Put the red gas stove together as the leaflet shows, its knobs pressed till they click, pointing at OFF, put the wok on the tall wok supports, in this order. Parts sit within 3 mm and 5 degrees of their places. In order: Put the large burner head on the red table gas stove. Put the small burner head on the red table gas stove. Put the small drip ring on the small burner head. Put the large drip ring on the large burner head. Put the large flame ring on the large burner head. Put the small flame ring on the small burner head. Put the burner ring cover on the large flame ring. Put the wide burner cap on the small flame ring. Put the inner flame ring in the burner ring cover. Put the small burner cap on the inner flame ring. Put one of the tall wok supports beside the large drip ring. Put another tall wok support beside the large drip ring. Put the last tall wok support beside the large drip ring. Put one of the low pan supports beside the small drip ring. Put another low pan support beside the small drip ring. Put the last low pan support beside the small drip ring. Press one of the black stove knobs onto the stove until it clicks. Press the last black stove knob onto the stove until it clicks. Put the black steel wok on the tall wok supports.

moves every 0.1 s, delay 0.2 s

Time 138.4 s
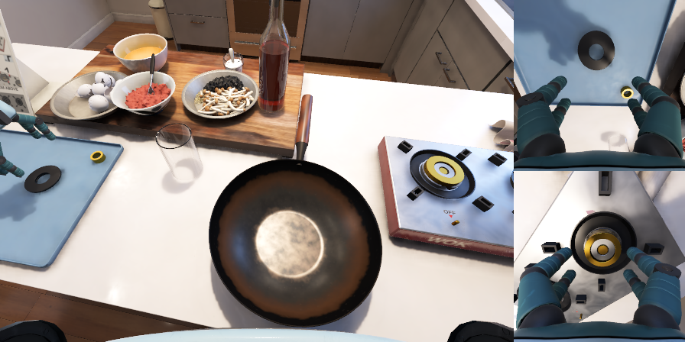C555 R660600320500600500556500417074t519455631i519545631m481545631r481455631e627548251 L371603336501600499511500599088t519552631i519448631m481448631r481552631e377553260 E500555

R440467514500522500500e498489504 L483530500500486501500
R435475515499522500500 L492519500501492501500
R433481515499523501500
R432486515500523501500
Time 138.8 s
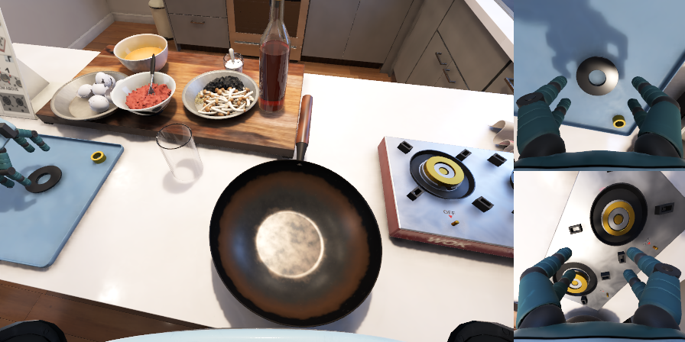C555 R642587325501600500532500405074t519455631i519545631m481545631r481455631e627545251 L362616337501600499489501599088t519552631i519448631m481448631r481552631e378556262 E500555

R431490515501523501500
R430493515501522502500 L501500499
R429495516501522502500
R429497516501520502500e489483525
